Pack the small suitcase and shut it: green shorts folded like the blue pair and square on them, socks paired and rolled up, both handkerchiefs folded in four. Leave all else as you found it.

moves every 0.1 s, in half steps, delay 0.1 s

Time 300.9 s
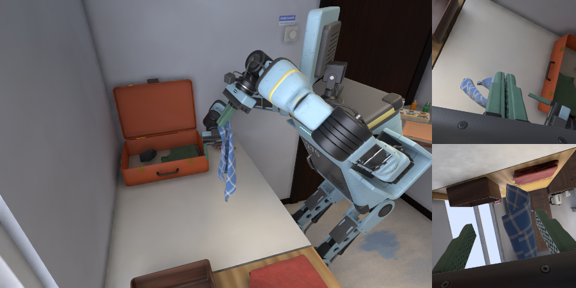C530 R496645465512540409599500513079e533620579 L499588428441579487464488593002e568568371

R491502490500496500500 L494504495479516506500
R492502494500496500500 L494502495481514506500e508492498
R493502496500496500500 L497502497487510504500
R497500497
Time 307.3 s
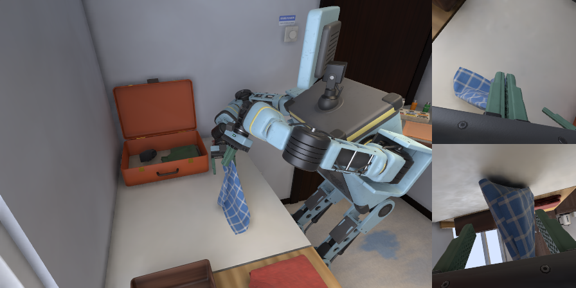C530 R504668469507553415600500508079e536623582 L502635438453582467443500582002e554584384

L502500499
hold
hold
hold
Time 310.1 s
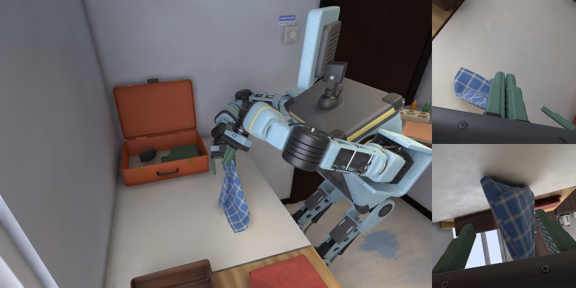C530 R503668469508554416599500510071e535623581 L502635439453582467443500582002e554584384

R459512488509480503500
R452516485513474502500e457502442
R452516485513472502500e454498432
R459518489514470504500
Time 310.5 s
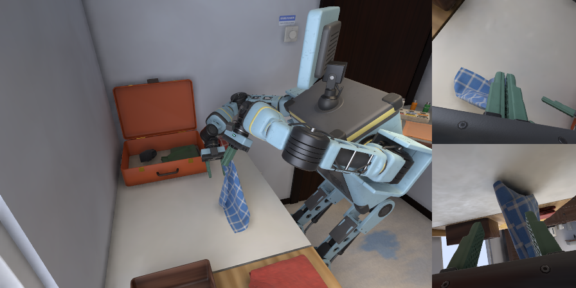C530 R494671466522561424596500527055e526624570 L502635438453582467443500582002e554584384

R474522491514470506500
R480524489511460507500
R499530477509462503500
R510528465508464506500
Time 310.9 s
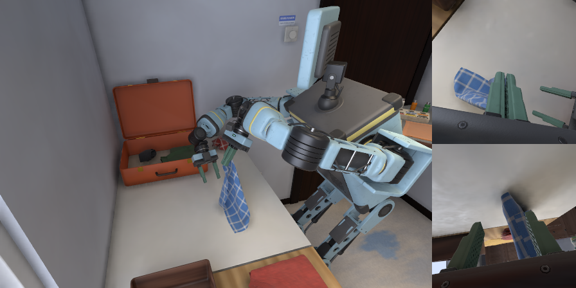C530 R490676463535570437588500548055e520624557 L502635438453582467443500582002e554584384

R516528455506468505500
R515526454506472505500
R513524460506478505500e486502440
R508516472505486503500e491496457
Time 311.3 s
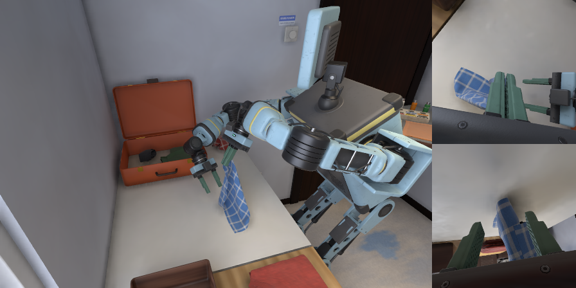C530 R493682454545573449575500566055e516626542 L502635438453582467443500582002e554584384

R504506486502494501500
R501502496501498502500
hold
hold
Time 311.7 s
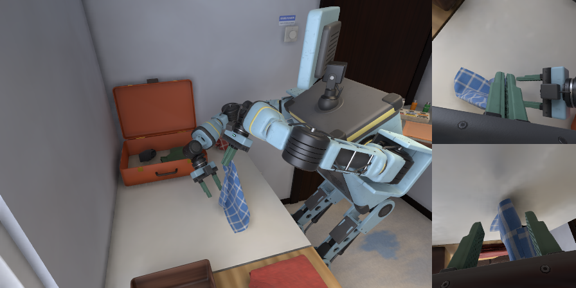C530 R494683452545574451573500568055e515626539 L502635438453582467443500582002e554584384

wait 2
R505506494
R510514491
R517522487
R518526484
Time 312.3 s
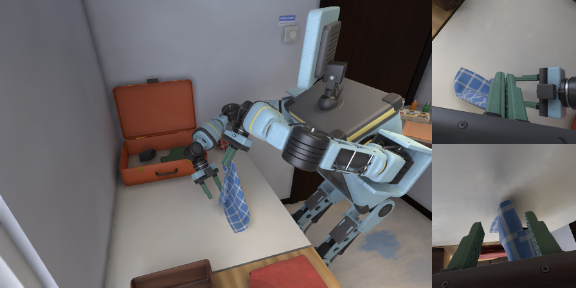C530 R496685450545574451573500568055e515627538 L502635438453582467443500582002e554584384

R518528482
R518526484
R515522487
R512516490
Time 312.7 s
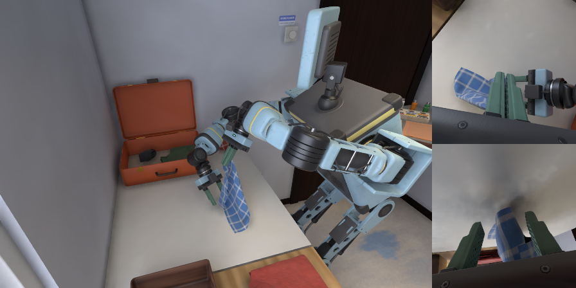C530 R499691447545574451573500568055e516631536 L502635438453582467443500582002e554584384

R505508494
hold
R500500500
hold
R500500500500500500460
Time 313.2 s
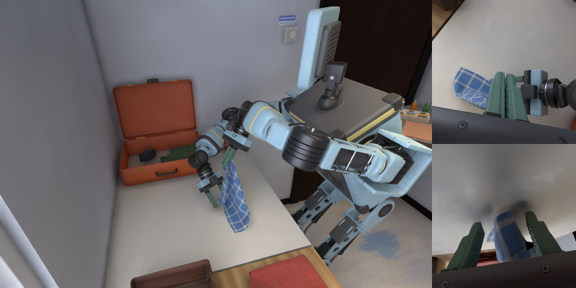C530 R500692446545574451573500568055e516631536 L502635438453582467443500582002e554584384

R500500500500500500460
R500500500500500500460
R500500500500500500469
hold
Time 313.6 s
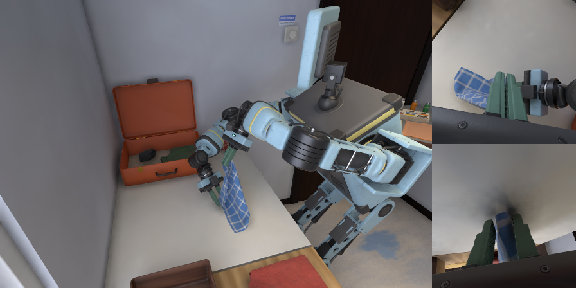C530 R500692446545574451573500568010e516631536 L502635438453582467443500582002e554584384

hold
hold
hold
hold
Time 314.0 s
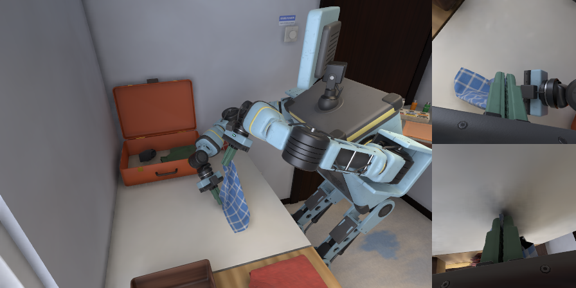C530 R500692446545574451573500568002e516631536 L502635438453582467443500582002e554584384

hold
hold
R502488506503504503500 L507492483
R505472511506508505500e497466526 L516484464501500498500
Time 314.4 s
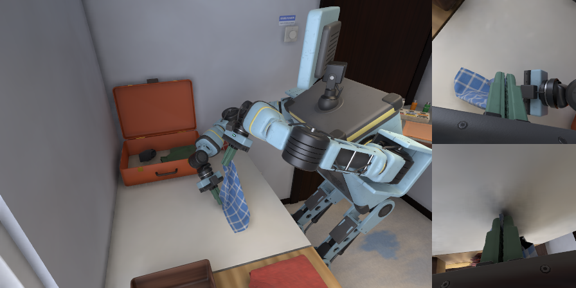C530 R500692446545575451574500568002e516630537 L502635438453582467444500583002e555584383

R510454518511514507500 L524478449
R515442521514516510500 L528474441501498498500
R516432524514516510500 L529474443501498498500
R516430526514516510500 L527478450503500495500e531486451
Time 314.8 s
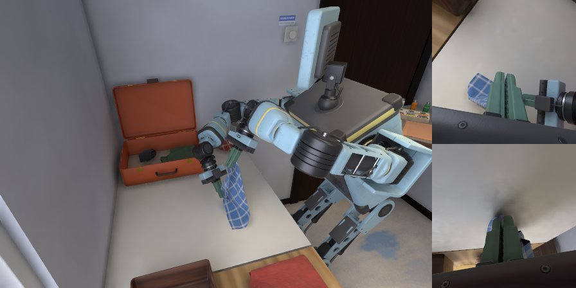C530 R503681450535581453580500560002e516618546 L508630427454583468443500582002e560582371

R516432526512520513500 L523482459503498495500
R516432526511522515500e513430536 L522484468503496495500
R517430528512522517500e517426535 L521488473503498495500
R517430528512520519500e520432532 L520488477503498495500
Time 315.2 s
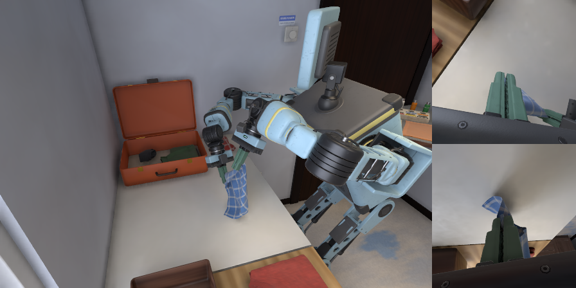C530 R506666456519588456588504547002e519604554 L513627419457585470442500582002e565581363

R516430524510520520500e522432523 L518488482505498494500
R518434526512522517500 L516496485505496494500
R518430526512522517500 L516496485503496495500
R517424520510522518500 L517492487503496495500
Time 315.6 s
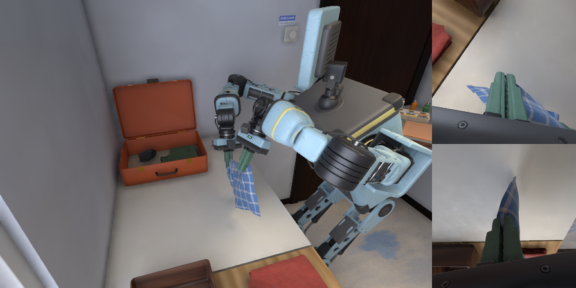C530 R510651462500593463593514533002e524590559 L516625415461587471441500581002e568580359

R518426519511522515500 L517496488503496495500
R518428518510520512500 L518496490503496495500
R519426515510520512500 L516496491503496497500
R519430515510520512500e510472493 L517498493503494497500
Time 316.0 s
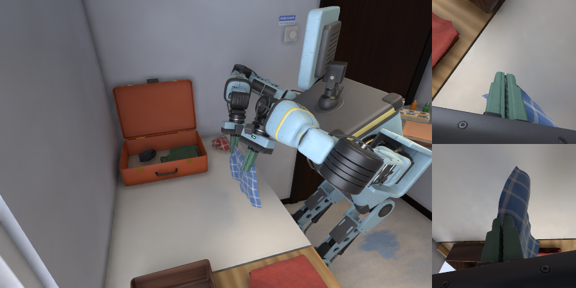C530 R513635466484594471595523520002e529579559 L520624412465589472439500579002e570580357

R516442512509516510500e499492490 L513500494503494495500
R509458510506512506500e497498489 L510500497
R502478506504506505500e498498494 L504502499499498498500
R501492502501502502500
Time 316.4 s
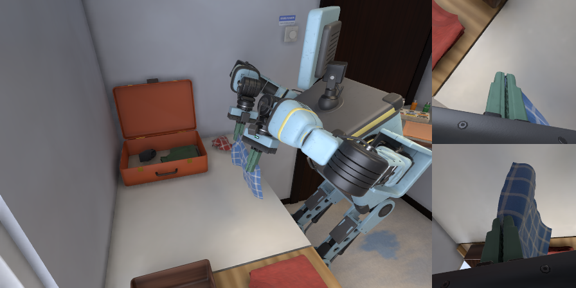C530 R516624468474594478595528511002e528577557 L523623412467591474436500577002e571580356

hold
hold
hold
hold
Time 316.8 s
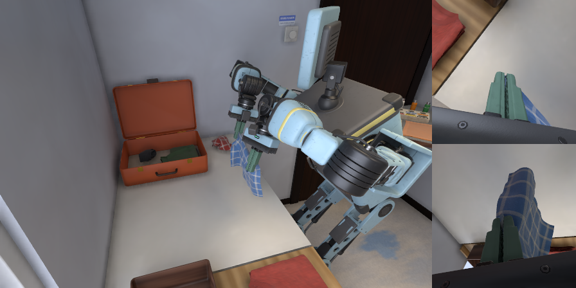C530 R516623468474594479595529511002e528577557 L523623412467591473436500577002e571580356

hold
hold
hold
hold
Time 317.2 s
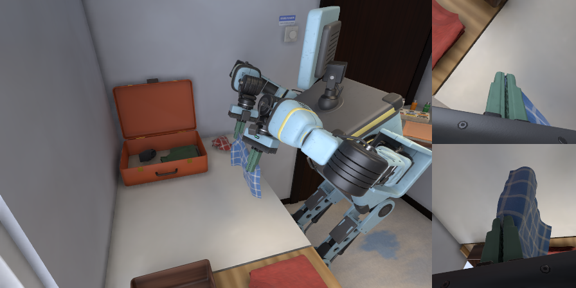C530 R516623468474594479595529511002e528577557 L523623412467591473436500577002e571580356

hold
hold
hold
hold
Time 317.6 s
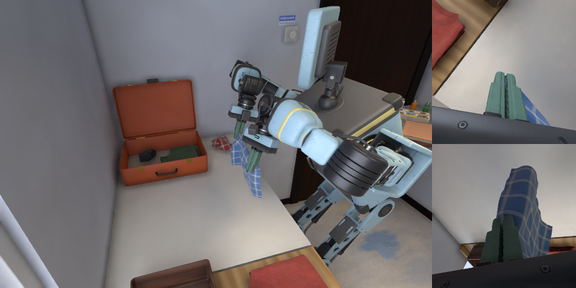C530 R516623468474594479595529511002e528577557 L523623412467591473436500577002e571580356

hold
hold
hold
hold
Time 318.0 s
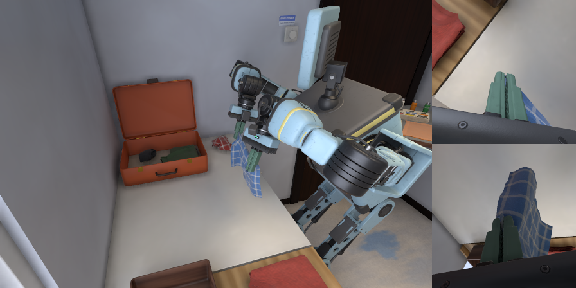C530 R516623468474594479595529511002e528577557 L523623412467591473436500577002e571580356

hold
hold
hold
hold
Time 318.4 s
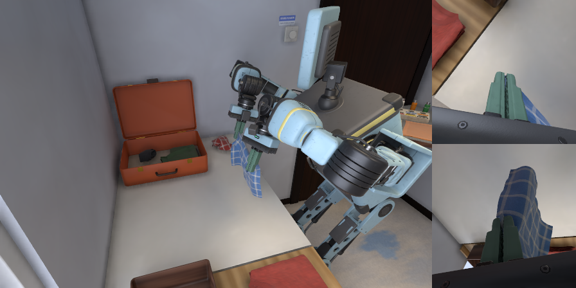C530 R516623468474594479595529511002e528577557 L523623412467591473436500577002e571580356

hold
hold
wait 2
R495516497502500499500 L496516493499500498500
R488530493502500501500 L490530486503500495500
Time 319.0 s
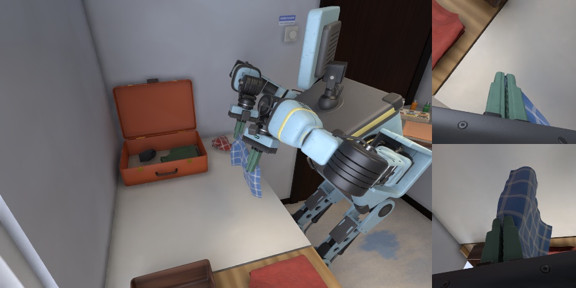C530 R516624468474594479595529510002e528577556 L523623412467591474436500577002e570581356

R478544488504502501500 L480544481503500495500
R471550486504502501500 L471550482503498495500
R466552485503502503500 L465552481503498495500
R462550486503502503500 L463550482505496494500
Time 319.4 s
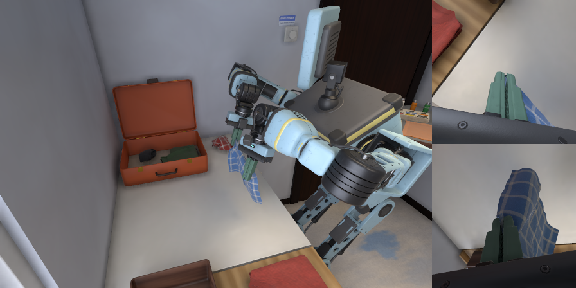C530 R512633465473595482595529510002e524581552 L518633409471593476436500577002e569587354

R459548488503500503500e487516479 L461548481503496495500
R456546486503500503500 L457546482503496495500e489522503
R456544486503500503500 L457546482503496497500
R456546486503502503500 L457546482503496497500
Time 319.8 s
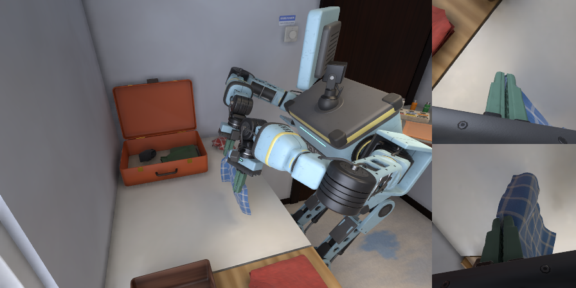C530 R503642462470594485594531510002e521585547 L510642406475594478434500575002e566593354

R459548488504502505500 L457548484501496498500
R459548488 L457548484501496498500
R459550489501500504500 L460548485501496498500
R461550489504502505500 L462548484501496498500
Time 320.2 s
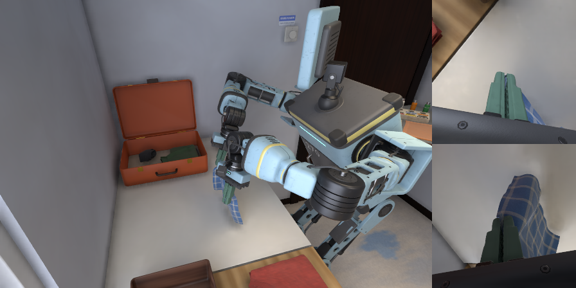C530 R495652459468594487594533510002e518590542 L501652403478596480432500573002e563599356

R460550487504502505500 L462552484503496497500
R463550488504500505500 L464550484503498497500
R470544490501500504500e494516479 L471542488501498498500
R477532494501500502500e495510485 L479530492e492510509
